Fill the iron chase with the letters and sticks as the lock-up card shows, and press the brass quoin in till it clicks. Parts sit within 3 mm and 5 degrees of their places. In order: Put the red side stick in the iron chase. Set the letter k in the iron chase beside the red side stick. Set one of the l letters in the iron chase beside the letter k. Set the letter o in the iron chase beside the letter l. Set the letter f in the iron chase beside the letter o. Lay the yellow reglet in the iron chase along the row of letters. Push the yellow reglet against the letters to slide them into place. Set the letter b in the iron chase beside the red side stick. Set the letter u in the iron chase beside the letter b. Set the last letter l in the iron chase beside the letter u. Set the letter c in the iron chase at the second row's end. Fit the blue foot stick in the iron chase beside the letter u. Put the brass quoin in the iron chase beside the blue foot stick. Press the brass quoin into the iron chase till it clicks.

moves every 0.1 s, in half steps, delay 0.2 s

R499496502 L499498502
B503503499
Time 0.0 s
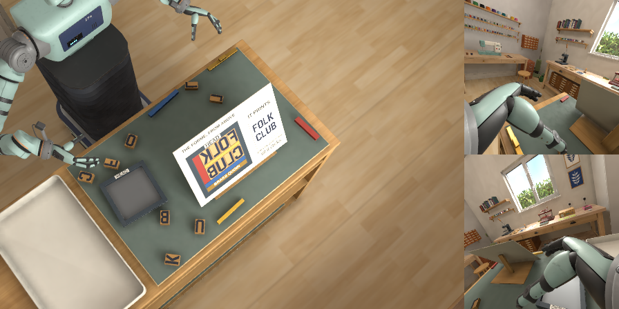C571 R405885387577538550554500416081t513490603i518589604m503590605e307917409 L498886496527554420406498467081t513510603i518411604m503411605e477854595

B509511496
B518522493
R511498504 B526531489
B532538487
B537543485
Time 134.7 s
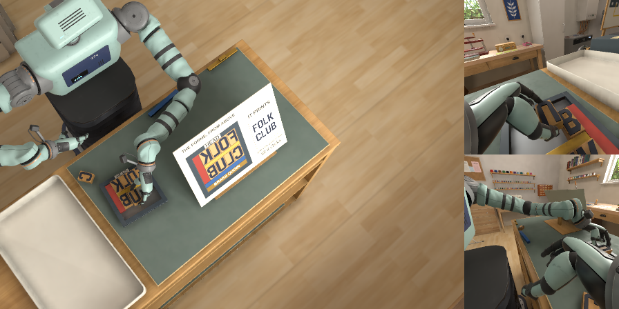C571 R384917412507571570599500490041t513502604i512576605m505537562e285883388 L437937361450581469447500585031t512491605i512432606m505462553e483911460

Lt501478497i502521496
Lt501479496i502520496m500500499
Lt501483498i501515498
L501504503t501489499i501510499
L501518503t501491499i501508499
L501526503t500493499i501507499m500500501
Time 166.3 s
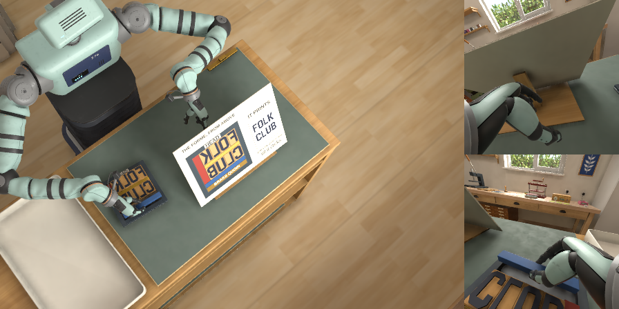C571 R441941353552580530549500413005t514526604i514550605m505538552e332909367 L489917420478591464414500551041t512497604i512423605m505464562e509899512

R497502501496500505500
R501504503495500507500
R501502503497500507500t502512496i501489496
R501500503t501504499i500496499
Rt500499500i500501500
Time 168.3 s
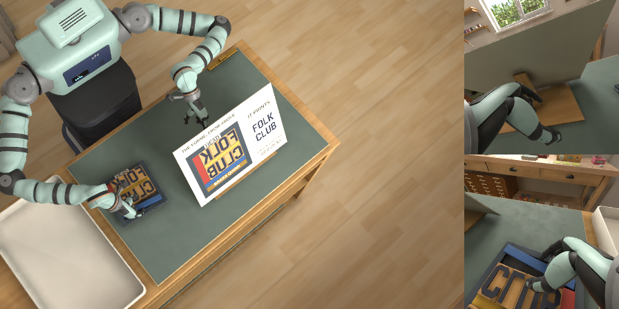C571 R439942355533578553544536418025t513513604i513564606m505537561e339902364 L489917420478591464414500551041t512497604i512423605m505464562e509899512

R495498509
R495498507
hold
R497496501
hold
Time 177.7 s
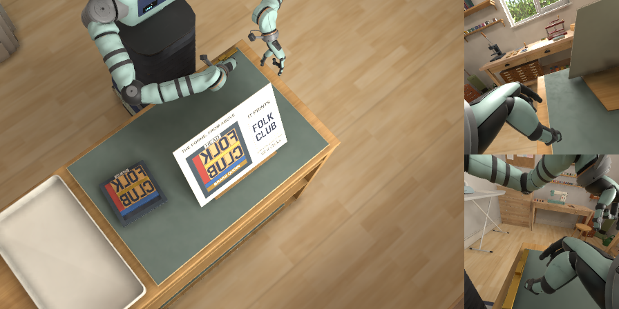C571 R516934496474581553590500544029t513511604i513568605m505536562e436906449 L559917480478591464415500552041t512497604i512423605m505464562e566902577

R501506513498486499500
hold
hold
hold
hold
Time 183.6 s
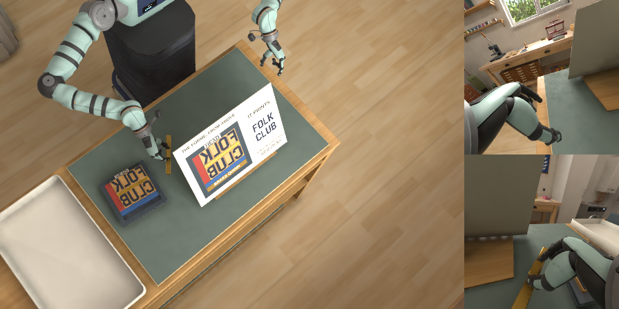C571 R462932396559581497494500400017t513518604i513558606m505537554e367891447 L559917480478591464415500552041t512497604i512423605m505464562e566902577

R455510406499564502500t501510499i501491498
R458512407499562502500t502515496i502486496
R461512412499558502500t503521494i503480494m500500499
R464510420499554502500t502519495i502481494
R472506438499544502500t502516496i502483495m500500498
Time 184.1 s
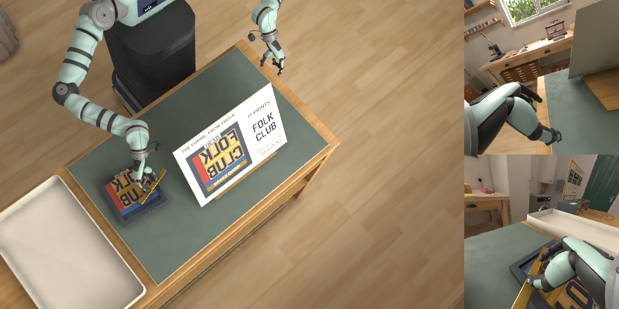C571 R449935368547581465439501420017t513518604i513558605m505537555e379899443 L559917480478591464415500552041t512497604i512423605m505464562e566902577

R481504459499532504500t502515496i502484495
R492500482499518502500t501513497i502486496
R498498499499506502500t501511498i502488497
R500496504t501510498i502489498
Ri502490498
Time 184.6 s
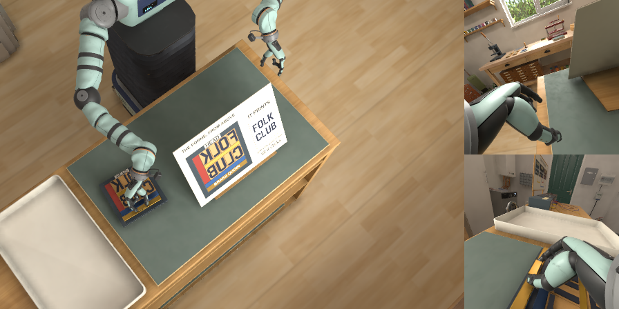C571 R441938352532581451416500447016t514519604i512558605m505537553e395902440 L559917480478591464415500552041t512497604i512423605m505464562e566902577

Rt501510498
Rt501509498i501491498
Rt501507499i501493499
Rt501506499m500500501
Ri501494499
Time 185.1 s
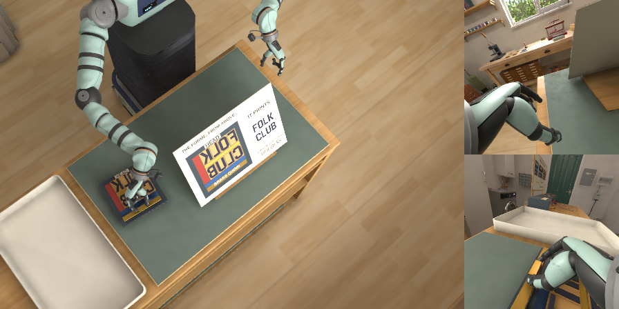C571 R441938352531581450415500447017t513518604i513558606m505537553e395902440 L559917480478591464415500552041t512497604i512423605m505464562e566902577

Rt501505499m500500502
R500494506t501504500i500496499m500500503
R502494507t501503500i500497499m500499503
Rt500503499m500499503
Rt500503499m500500503
Rt499502500i500501500m500500505
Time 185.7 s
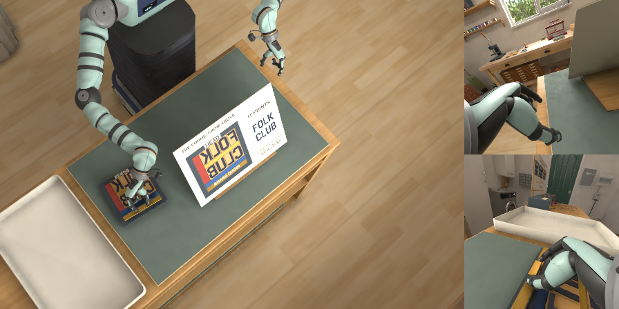C571 R442938352531581450415500447018t513517605i513559606m505537556e395902440 L559917480478591464415500552041t512497604i512423605m505464562e566902577

Ri500502500
R500500504498500499500m500499503
R501508509495498496500m500500502
R500512511495498496500
R499508508
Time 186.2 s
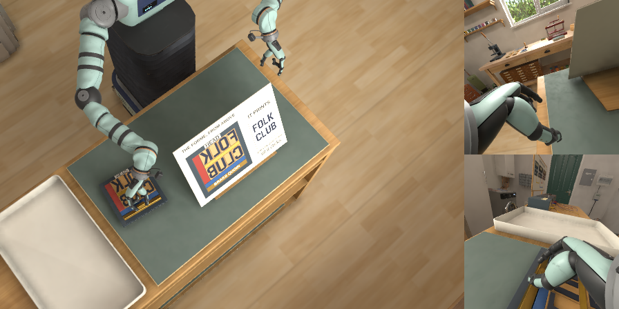C571 R442938352531581450415499447015t513520605i513558605m505536561e395902440 L559917480478591464415500552041t512497604i512423605m505464562e566902577

R497502507
R496500509
R495498507501498496500
R494498504505500493500e496492499
R495500502505500491500i499499500
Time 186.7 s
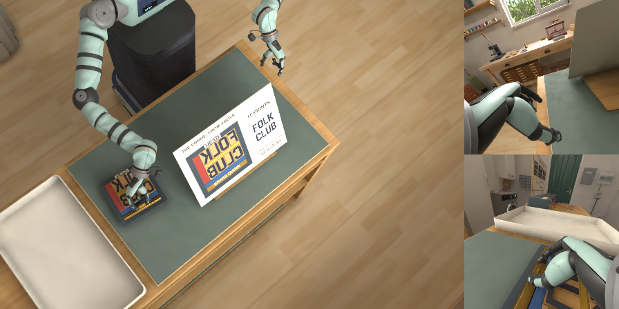C571 R442940354533579448416500446015t513520605i513559605m505536562e392904441 L559917480478591464415500552041t512497604i512423605m505464562e566902577

R492500499
R491502501500500500500
R495506502499500504500i498501501
R497508503498500506500i498502501
R499512504498502506500i498503501
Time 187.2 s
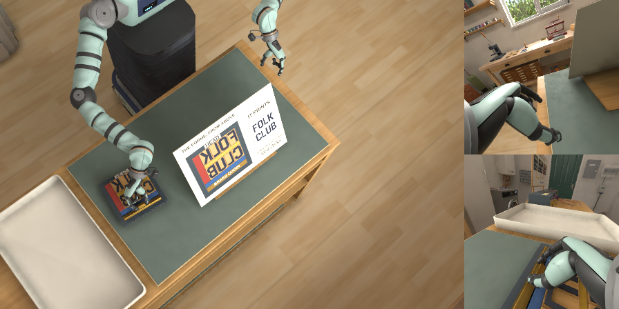C571 R441941354537578450416505445014t513520605i514556605m505536562e391902441 L559917480478591464415500552041t512497604i512423605m505464562e566902577

R499514504499502504500t499502499
R499512504i497504500
R497512503502500501500
hold
Ri496504500
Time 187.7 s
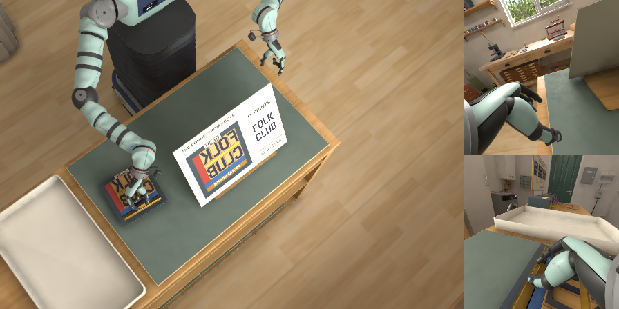C571 R441941354534578448416500446014t513520604i514557606m505536562e392903441 L559917480478591464415500552041t512497604i512423605m505464562e566902577

R497498501500500500500
hold
R496502500t499501500
hold
Rt500500501
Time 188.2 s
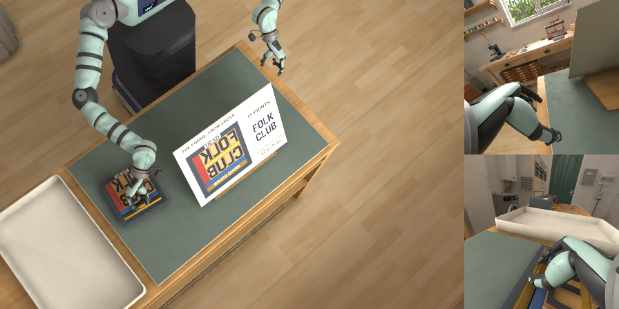C571 R442941353534578448417499445014t512521604i512558605m505536562e392903441 L559917480478591464415500552041t512497604i512423605m505464562e566902577

Rt500497501i497507500
Rt500491500i497514499
Rt500490500i497517499 L497498501
Ri499510499
Ri501501500
Rt500497500i502496501
